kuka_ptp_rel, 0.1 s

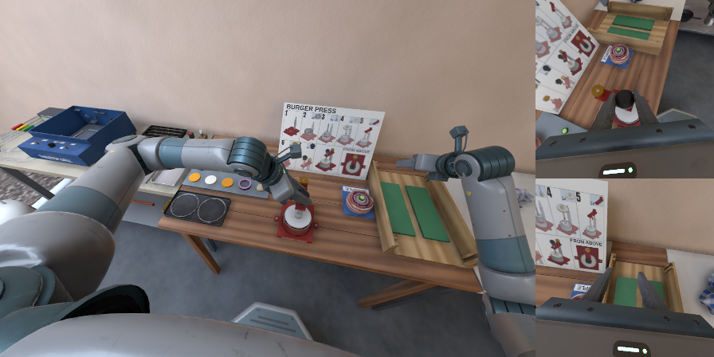R joints 28 38 -9 115 -147 89 22, 692 -396 191, 71 0 -71, -1 -100 0, 60. L joints 68 33 -76 135 -125 73 37, 482 -29 194, 29 -55 -78, -89 -46 0, 40. Torso joints 804. Base. Camera 129 14 666, 64 13 -76, 20 -98 0

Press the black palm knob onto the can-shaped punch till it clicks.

R: PTP_REL {A1 -0.10, A2 0.05, A3 0.07, A4 0.18, A5 0.02, A6 0.03, A7 0.06}
L: PTP_REL {A1 0.01, A2 -0.01, A3 0.05, A4 0.17, A5 -0.03, A6 0.13, A7 0.13}
L: GRIP(30.4)
